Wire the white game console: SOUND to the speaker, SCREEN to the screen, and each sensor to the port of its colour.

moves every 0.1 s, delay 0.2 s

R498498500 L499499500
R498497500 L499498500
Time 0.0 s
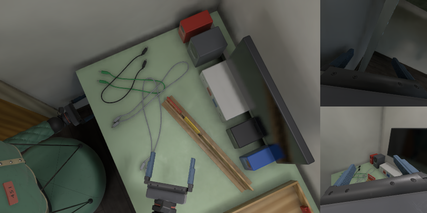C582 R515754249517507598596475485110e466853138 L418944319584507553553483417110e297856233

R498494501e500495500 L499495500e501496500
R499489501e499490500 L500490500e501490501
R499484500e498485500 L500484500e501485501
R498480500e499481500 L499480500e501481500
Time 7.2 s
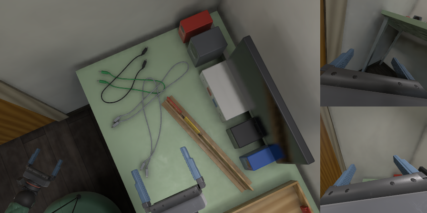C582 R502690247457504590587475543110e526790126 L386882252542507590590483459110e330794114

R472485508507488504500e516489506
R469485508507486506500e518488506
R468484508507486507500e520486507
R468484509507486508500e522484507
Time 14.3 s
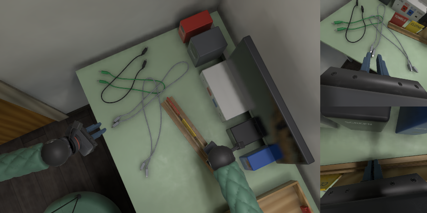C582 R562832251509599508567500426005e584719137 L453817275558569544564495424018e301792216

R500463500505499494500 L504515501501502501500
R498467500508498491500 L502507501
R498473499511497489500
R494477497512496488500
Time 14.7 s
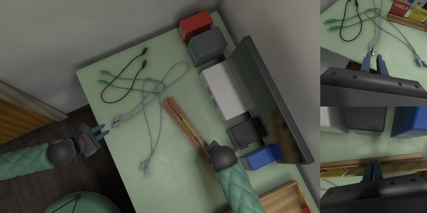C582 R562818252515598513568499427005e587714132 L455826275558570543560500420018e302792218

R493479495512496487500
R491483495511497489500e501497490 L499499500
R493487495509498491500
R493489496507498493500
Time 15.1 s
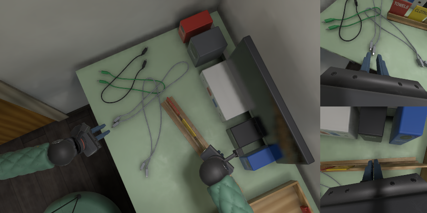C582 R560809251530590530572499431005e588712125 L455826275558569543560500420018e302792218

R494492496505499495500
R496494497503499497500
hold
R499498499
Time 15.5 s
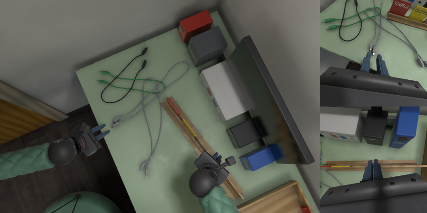C582 R558806249537584539573500432005e588711122 L455826275558570543560500420018e302792218

hold
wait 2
R499499499 L498498499
L498497499
R499499499
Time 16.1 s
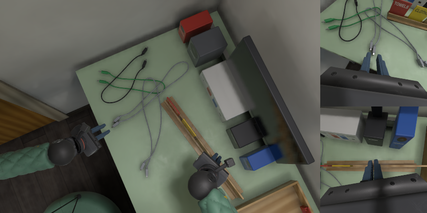C582 R558806249537584540574499433005e588711121 L455826275558569543560500420018e302792218

hold
hold
R499498499500500500525 L502504502
L505509504500501500500e510504503
L508512505500502500500e512503507
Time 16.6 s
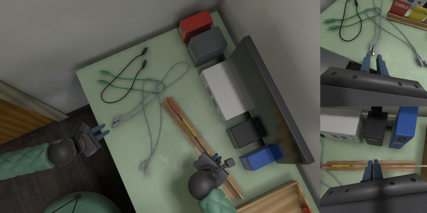C582 R558806249537584540574499433005e588711121 L455826275558569543560500420018e302792218

L509514506500503500500e510497517
L509513505e508492525
L507512505e508494520
L504509503500501500500e508499509
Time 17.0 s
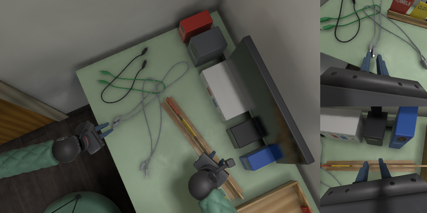C582 R558806248537584540574500433030e588711121 L459831278559570541557500418018e305791223

L502506501e507501504
L500502500
hold
L499499500
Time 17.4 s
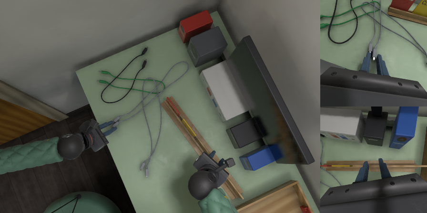C582 R558806249537584540574500433030e588711121 L461835279559570541557500418018e306791225

hold
hold
hold
L499499500500500500482
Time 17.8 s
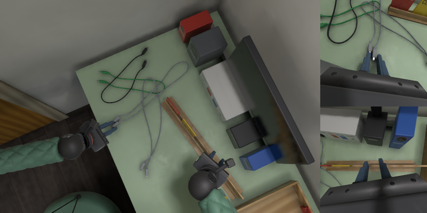C582 R558806249537584540574500433030e588711121 L461835279559570541557500418018e306791225

hold
hold
hold
hold
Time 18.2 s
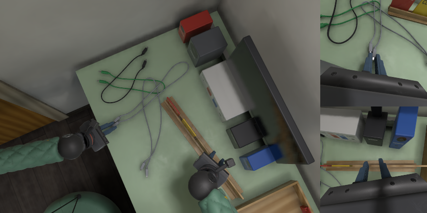C582 R558806249537584540574500433030e588711121 L461835279559570541557500418009e307791225

hold
L500490499501500499500
L501480499502502499500
L503476498506505498500
L506479498509508496500e496489519
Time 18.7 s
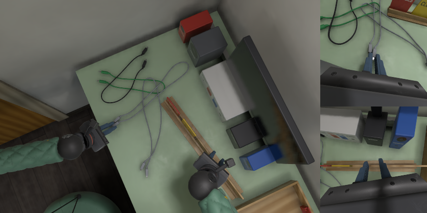C582 R558806249537584540574500433030e588711121 L462832279560569541556501417009e306790226

L509482497512511495500e495486524
L511482496513512495500e497486523
L512483495515513494500e498485526
L513485494514513494500e500486524
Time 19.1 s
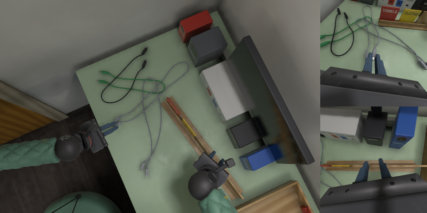C582 R558806249537584540574500433030e588711121 L466824278569558542544512411009e303785234

L513486495514513494500e502488521
L514486494514512494500e504487522
L514487493514512494500
L514487493514513495500e507491517
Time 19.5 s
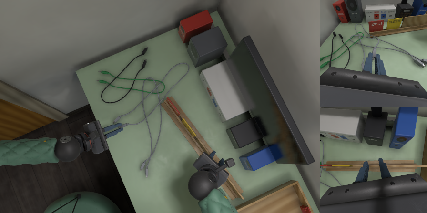C582 R558806249537584540574500433030e588711121 L472818276581543539529528409009e302780242

L513487493515513495500e508492517
L513487493515512494500e509495512
L514488492514513494500e510499508
L514488492514513494500e512500507
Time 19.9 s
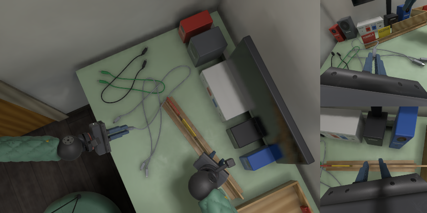C582 R558806249537584540574500433030e588711121 L478814273590529532516546413009e304777247

L514489493515513495500e512502504
R498498500 L514489492514512495500e513506498
R493496500500497500500 L514489492514512494500e514508495
R487493499500494500500 L513489491514513494500
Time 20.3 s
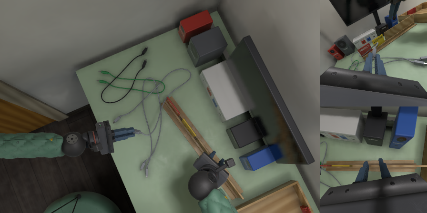C582 R558806249537584540574500433030e588711121 L485809271597517519504563422009e308778248

R482490499499490500500 L513490491514513495500
R479488499499487500500 L513489491514512494500
R476487499499484500500 L513489492515512494500
R472486499499482500500 L513489491515513494500
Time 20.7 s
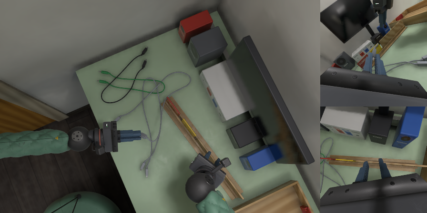C582 R553803248532584543580499441030e588710121 L490806267600508505497576435009e311781245

R472485499499482500500 L513489492514512494500e525514489
R471485499499481501500 L513489491514512494500e527516485
R471486499498481501500 L512490492514512495500e528512490
R471485498498481501500 L512490492514513495500e528506497
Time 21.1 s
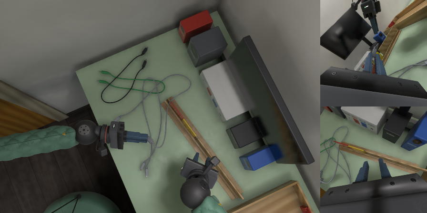C582 R541797248519585549594498466030e589706119 L497802264599500486494589456009e321789236

R471485499499481500500 L512491492515513495500e530507496
R470486498499481500500 L513490490515513494500e532507497
R470488499499482501500 L512491491514512495500e530502503
R469488500499481501500 L511490492513512495500e531502502
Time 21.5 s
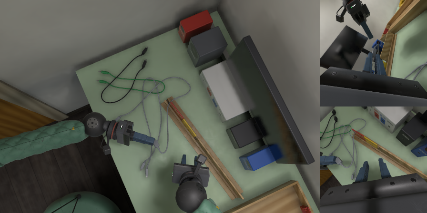C582 R529792247505586550600498493030e590703119 L503799260595498468494597477009e332792234

R470492502499482501500 L510491492512511495500e536510486
R471497503498483500500 L508493493510509496500e542518466
R474505507499487500500 L507493494508506497500e544519458
R480513509499492500500 L505495496505504498500e538514464
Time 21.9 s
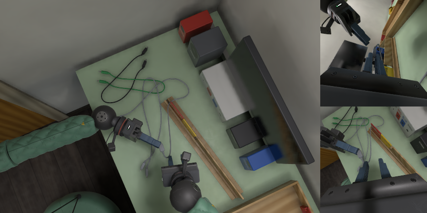C582 R518789248492587549599499516030e590701122 L507796258589498454498600493009e340794232

R487517509 L503498497503502499500e525507479
R494513508 L500499499
R497507505
hold
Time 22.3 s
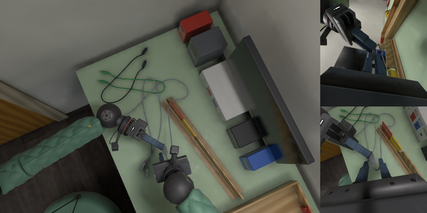C582 R512795252488588546596500527030e589705131 L509795256586500450500600500009e354800217

hold
hold
hold
hold
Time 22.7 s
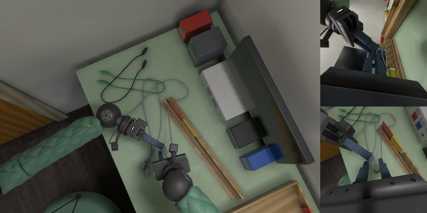C582 R511796253488588546596500526030e589706132 L509795256586500450500600500009e354800217

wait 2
R497498499501499500500
R496498498501498500500
R496498498
hold
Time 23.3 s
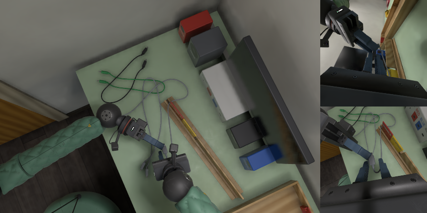C582 R511796252487587547596500527030e589706131 L509795256586500450500600500009e354800217

hold
hold
R499499499500500500470
hold
hold
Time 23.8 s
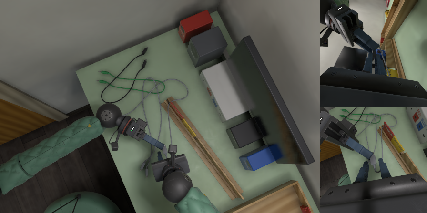C582 R511796252487587547596500528030e589706131 L509795256586500450500600500009e354800217

hold
R498498500
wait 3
L499499499500500500512
hold
hold
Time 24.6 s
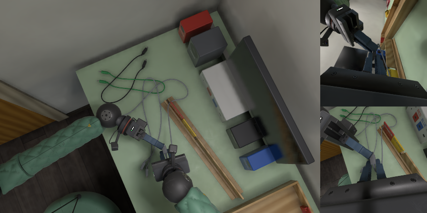C582 R511796252487587547596500528015e589706131 L509795256586500450500600500009e354800217

hold
hold
hold
L494498503
L487498508501500501500
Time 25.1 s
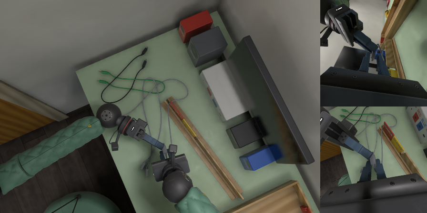C582 R511796252487587547596500528015e589706131 L509795256586500450500600500021e354800217

R502498496500501500500 L481500515504499503500
R509498492500504500500 L480502522507499507500
R517498489500507500500 L483504529510498510500
R523499489500511500500 L488504533512498512500
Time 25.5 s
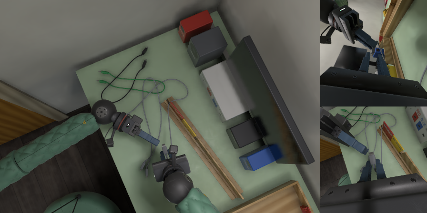C582 R513796251488587547597500526015e589705129 L503796262587507451495600505021e348799222

R529499491500514500500 L491506534513497513500e496483536
R535498491500517500500 L493506536513497514500e499482536
R537497492500518500500 L494506536513497514500
R538497492500518500500 L495505537514497513500
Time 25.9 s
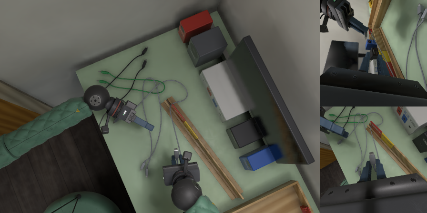C582 R525796247497587549600500507015e590703121 L499799277585531457476595522021e343792237

R538498492500518499500 L496506536514497513500
R539497492500519499500 L495506538513497514500
R537497492500519500500 L496505537513497514500
R538498491500519500500e501495494 L495505537514497514500e514479528
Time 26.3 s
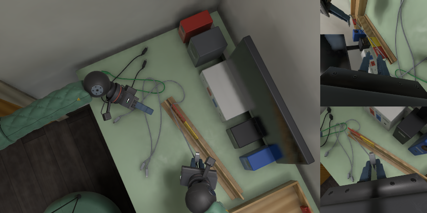C582 R542795244509587548598500480015e590701113 L498802293578555469457582538021e343783251

R539498491500519500500 L495505538514497514500e516479526
R538497492500518499500 L495504537513497514500e517479525
R537500492500518499500 L495504537513497513500e518479524
R537504491500519500500 L495504538514498514500e519479523
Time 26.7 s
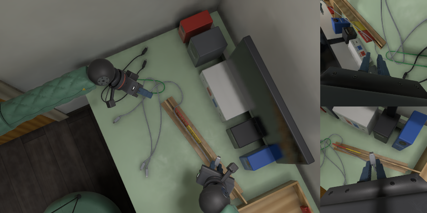C582 R558795241522587544589501454015e590699109 L496804309566574485440563550021e346775262

R533512492500518500500 L495504538514497514500
R527521493500518499500 L495503538514497514500
R519528495500519499500 L494503538514497514500
R510533497500519500500 L494503538514497514500
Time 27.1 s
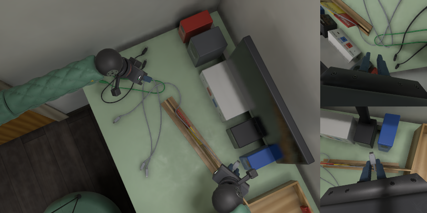C582 R573801238532587536574501432015e590700108 L494807325550587503428539557021e351766271

R504535498499519500500 L494504538513497514500e527481513
R502534498499518500500 L494506537513497514500e529483510
R502532499500515499500 L495509535513497513500e529479513
R503530499500511499500 L495512533513498513500e528470519
